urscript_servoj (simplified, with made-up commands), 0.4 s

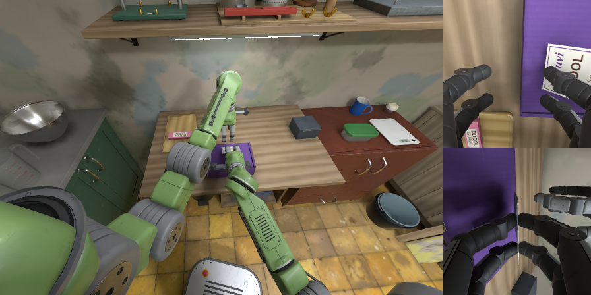R joints -39 -41 78 71 -9 -62 44, 542 64 135, 84 24 -49, 47 14 87, 0, tips 18 -5 146, 18 8 146, -18 7 146, -18 -5 146. L joints -10 34 53 23 52 -139 79, 644 103 141, 3 1 -100, -96 -27 -3, 56, tips 18 36 147, 18 -36 147, -18 -36 147, -18 36 147. Torso joints 710. Base. Camera 109 16 692, 63 13 -77, 20 -98 0
right: servoj([-0.6795, -0.7167, 1.3672, 1.2429, -0.1514, -1.0776, 0.7695])
right: rq_move(255)
right: set_thumb([0.018, -0.005, 0.146])
right: set_index([0.018, 0.008, 0.146])
right: set_middle([-0.018, 0.007, 0.146])
right: set_ring([-0.018, -0.005, 0.146])
left: servoj([-0.1723, 0.5882, 0.9261, 0.4082, 0.9114, -2.4221, 1.3705])
left: rq_move(143)
left: set_thumb([0.018, 0.036, 0.147])
left: set_index([0.018, -0.036, 0.147])
left: set_middle([-0.018, -0.036, 0.147])
left: set_ring([-0.018, 0.036, 0.147])
set_torso([0.710])
set_base([0.000, 0.000, 0.0000])

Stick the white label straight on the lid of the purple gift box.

right: servoj([-0.6797, -0.7076, 1.3484, 1.2314, -0.1657, -1.0549, 0.7741])
right: set_thumb([0.018, -0.004, 0.146])
right: set_index([0.018, 0.007, 0.146])
right: set_middle([-0.018, 0.006, 0.146])
right: set_ring([-0.018, -0.004, 0.146])
left: servoj([-0.1746, 0.5565, 0.9157, 0.4342, 0.8897, -2.3919, 1.3513])
left: set_index([0.018, -0.035, 0.147])
set_base([0.000, 0.000, -0.0001])
